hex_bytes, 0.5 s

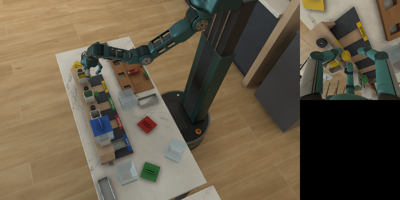R -274 1169 945, -4 100 -3, 79 1 -61, 47, tips 0 -32 152, 28 16 152, -28 16 152. Base. Camera 1347, 5 83 55, 100 -6 0

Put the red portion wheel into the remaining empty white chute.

AAF9047528058217FEAC1800800800800800800800800800800800800
